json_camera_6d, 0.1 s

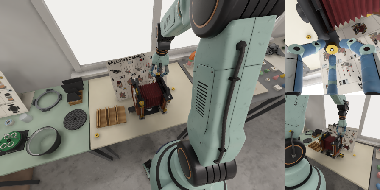R 95 -130 710, 0 55 83, -81 -49 33, 34, tips 0 -25 147, 22 12 147, -22 12 147. Base. Camera 771, 0 -56 -83
{"arm": {"position": [0.095, -0.130, 0.710], "rotation": [-0.592, 0.671, -0.447, -0.806, -0.493, 0.327], "gripper": 0.034, "thumb": [0.000, -0.025, 0.147], "index": [0.022, 0.012, 0.147], "middle": [-0.022, 0.012, 0.147]}, "base": [0.000, 0.000, 0.000]}

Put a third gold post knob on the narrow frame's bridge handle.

{"arm": {"position": [0.095, -0.136, 0.702], "rotation": [-0.592, 0.671, -0.447, -0.806, -0.494, 0.327], "gripper": 0.038, "thumb": [0.000, -0.027, 0.147], "index": [0.024, 0.013, 0.147], "middle": [-0.024, 0.014, 0.147]}, "base": [0.000, 0.000, 0.000]}
